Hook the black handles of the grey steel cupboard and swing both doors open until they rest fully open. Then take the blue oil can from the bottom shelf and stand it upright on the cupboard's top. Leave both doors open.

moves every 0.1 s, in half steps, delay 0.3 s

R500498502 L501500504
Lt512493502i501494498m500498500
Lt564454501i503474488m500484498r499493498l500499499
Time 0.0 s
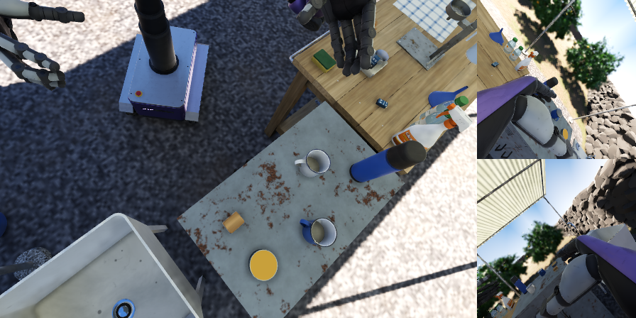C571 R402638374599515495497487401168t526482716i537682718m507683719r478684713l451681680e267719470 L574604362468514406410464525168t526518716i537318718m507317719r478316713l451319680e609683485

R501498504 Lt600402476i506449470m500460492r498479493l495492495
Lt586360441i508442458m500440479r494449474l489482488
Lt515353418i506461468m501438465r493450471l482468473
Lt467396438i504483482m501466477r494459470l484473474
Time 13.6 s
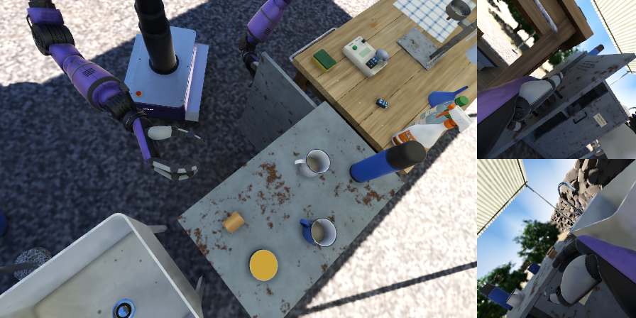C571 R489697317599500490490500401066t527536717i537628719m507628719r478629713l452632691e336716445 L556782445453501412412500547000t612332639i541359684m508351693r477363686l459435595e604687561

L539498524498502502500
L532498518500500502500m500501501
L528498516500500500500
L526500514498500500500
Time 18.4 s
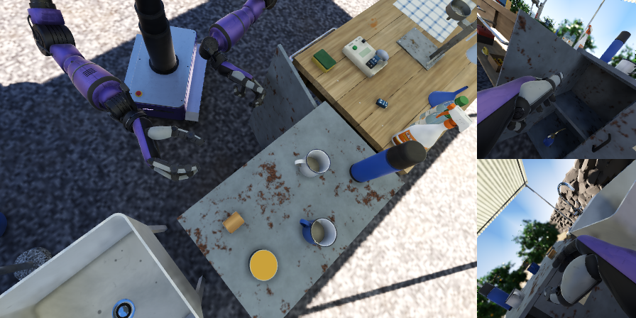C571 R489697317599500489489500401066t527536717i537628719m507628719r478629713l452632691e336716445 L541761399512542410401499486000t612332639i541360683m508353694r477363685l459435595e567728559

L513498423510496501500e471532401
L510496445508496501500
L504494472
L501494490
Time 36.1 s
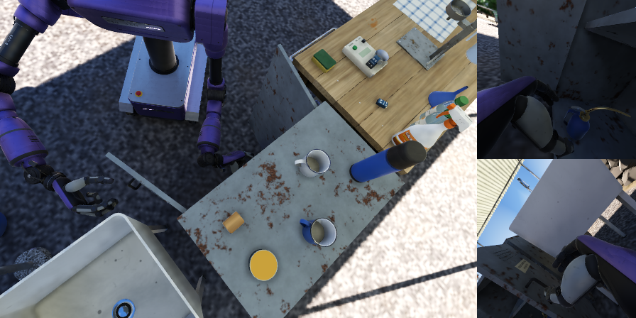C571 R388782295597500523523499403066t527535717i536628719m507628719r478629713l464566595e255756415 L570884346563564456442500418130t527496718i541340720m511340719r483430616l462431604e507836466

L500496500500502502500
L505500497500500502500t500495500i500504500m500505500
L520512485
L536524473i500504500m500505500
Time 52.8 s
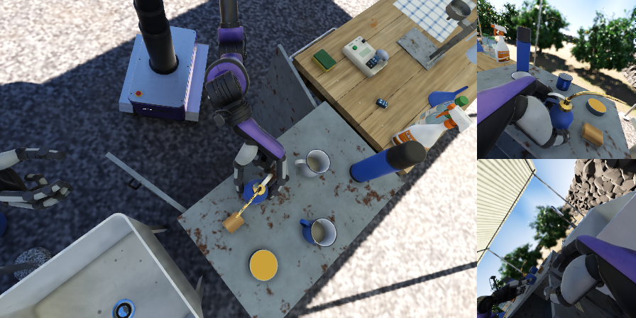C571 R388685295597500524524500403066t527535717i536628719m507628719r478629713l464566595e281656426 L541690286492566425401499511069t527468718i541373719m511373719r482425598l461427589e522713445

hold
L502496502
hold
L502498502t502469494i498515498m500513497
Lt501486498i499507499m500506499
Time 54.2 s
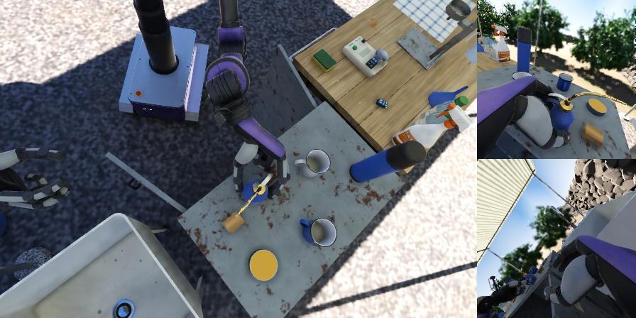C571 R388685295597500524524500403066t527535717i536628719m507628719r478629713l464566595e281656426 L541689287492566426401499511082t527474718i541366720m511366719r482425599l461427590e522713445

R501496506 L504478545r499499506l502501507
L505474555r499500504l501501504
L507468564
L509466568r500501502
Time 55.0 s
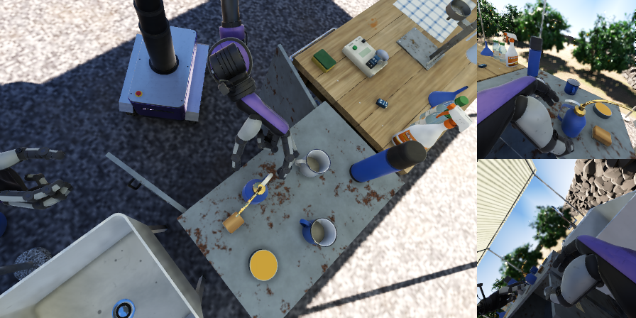C571 R388684295597500524524500403066t527535717i536628719m507628719r478629713l464566595e281656426 L544680306492566425401500510128t527495718i541342720m511341719r482429614l462432604e525718453

L503488523e483498492
Le483496490
hold
hold
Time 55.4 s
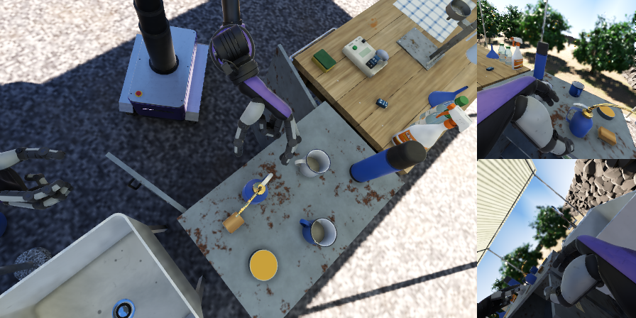C571 R388685295597500524524500403066t527535717i536628719m507628719r478629713l464566595e281656426 L544676314492566425401499510128t527495718i541342720m511341719r483430616l463432605e525720455

hold
hold
hold
hold
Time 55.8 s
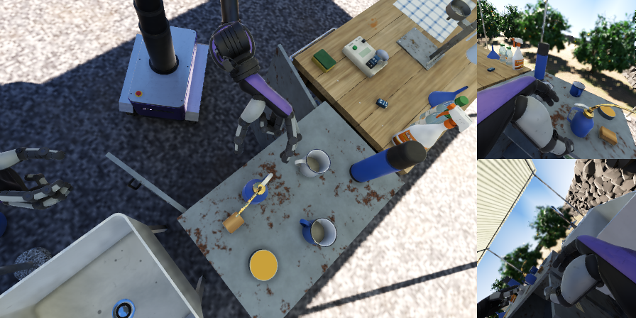C571 R388685295597500524524500403066t527535717i536628719m507628719r478629713l464566595e281656426 L545676315492566426401499511128t527495718i541342720m511341719r483430616l463432605e524720455

hold
hold
hold
hold
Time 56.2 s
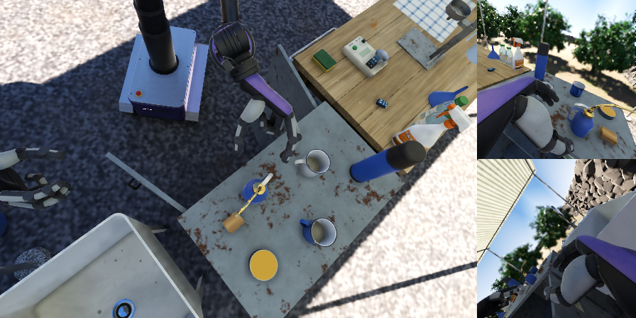C571 R388685295597500524524500403066t527535717i536628719m507628719r478629713l464566595e281656426 L544676315492566426401499511128t527495718i541342720m511341719r483430616l463432605e524720455

hold
hold
hold
hold
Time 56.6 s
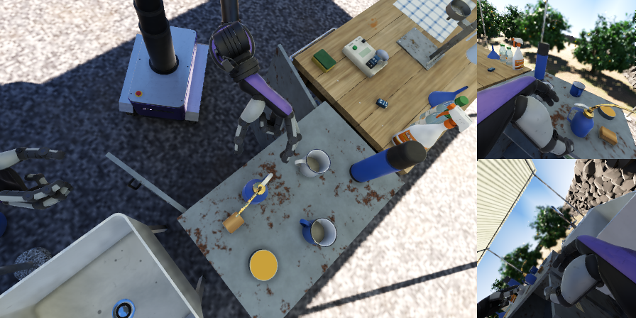C571 R388685295597500524524500403066t527535717i536628719m507628719r478629713l464566595e281656426 L544676315492566426401499511128t527495718i541342720m511341719r483430616l463432605e524720455

done
